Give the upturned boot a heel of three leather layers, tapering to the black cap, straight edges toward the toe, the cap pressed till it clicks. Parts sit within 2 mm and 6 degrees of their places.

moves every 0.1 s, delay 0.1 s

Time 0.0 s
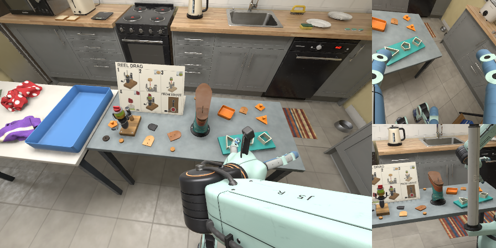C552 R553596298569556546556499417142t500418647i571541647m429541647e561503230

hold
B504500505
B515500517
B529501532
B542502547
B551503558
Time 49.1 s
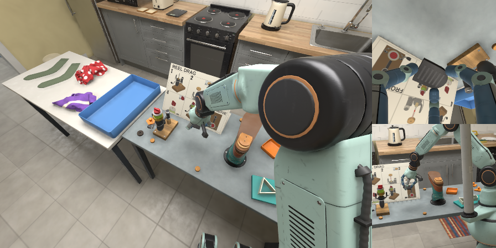C552 R517642370488591539404479520048t500462646i525515646m475515646e542526284

R546471474505462478500
R547475475495463476500
R550480474487462476500
R551487474481463480500
R549494475478468486500
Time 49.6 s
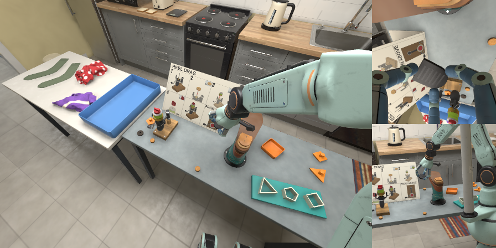C552 R543627354495593535416515448048t500462646i525515646m475515646e553513266

R547500476477474491500
R539505480482482495500
R528509486488490498500
R516512492493496499500
R506511497
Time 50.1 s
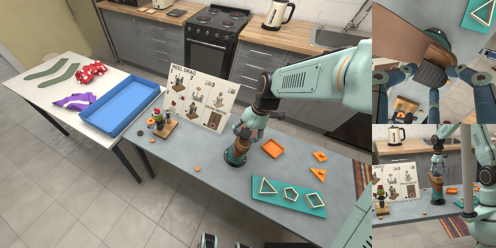C552 R565627341499600502447502415048t500462646i525515646m475515646e558515269

R500506499
hold
hold
hold
R500503501500499500500
R500505502500498500500
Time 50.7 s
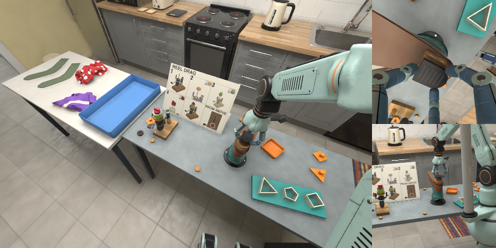C552 R566630340500600500448500415048t500462646i525515646m475515646e559516271

R500505502
R500505500
R500504499
R500503500
Ri498498499
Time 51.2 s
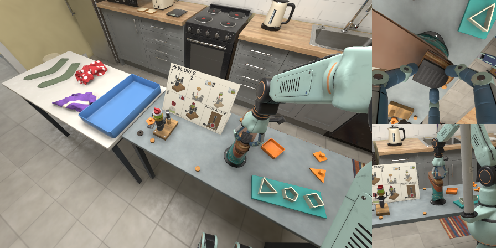C552 R566633341500600500449500414049t500462646i525515646m475515646e559517273

Rt500501500
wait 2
R500500500i499499500m501499500
R500499500t500501500i500501500m500500501
R500496500t500498500i502501500m498501500
R500493499t500495500i504502500m496502500
R497491495t500492500i510506500m490506499
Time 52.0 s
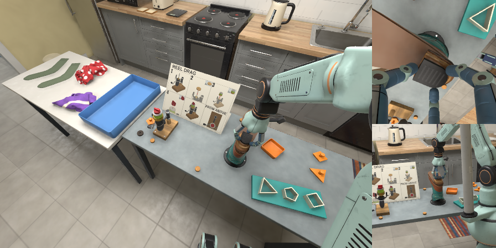C552 R566632341500600500449500414051t500461646i527516646m474515647e559517272

R494491490t500496500m490506500
R492495485t500500501i507504500m493504500
R491500483t500502500
R492504486t500501500
R495506491
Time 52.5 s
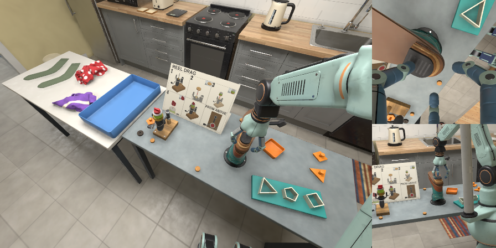C552 R562629334500600500449500414069t500457647i536521646m464521646e558514267

R498507496
R499507498
R499506499
R500508500
hold
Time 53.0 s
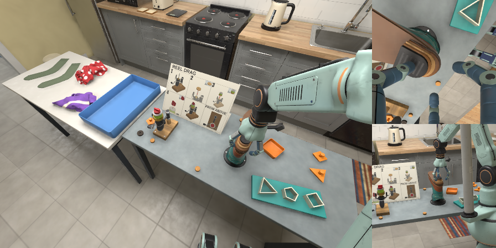C552 R561632333501600501449502414069t500457646i537521646m463521646e557513266

hold
hold
R500502499t500492501i506503500m494503500
R500496499t500486501i509505500m491505500
R501484500499500501500t500485501
R503472501501500500500t500494500m495503500
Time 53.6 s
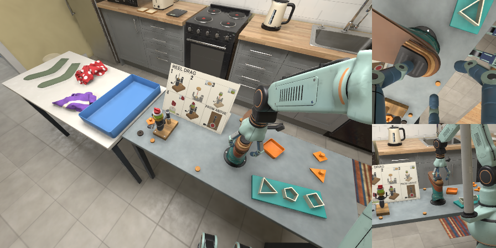C552 R561631332501600501449501414080t500451647i541524646m459524647e557513265

R511466502507500498500t500501500
R520466504514500497500
R530469505519500495500t500502500
R538473506523500493500
R535480506525500493500
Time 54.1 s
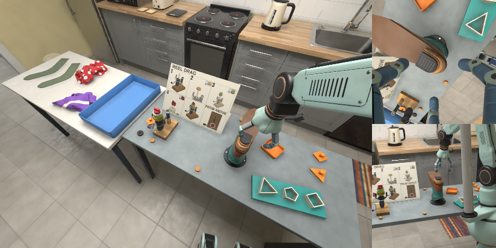C552 R568616334504599516449516415090t500446647i545526646m454526647e557507249

R529485505524500494500
R519490503518500495500
R512494502512501496500
R506497501506501498500
R502499500502500499500
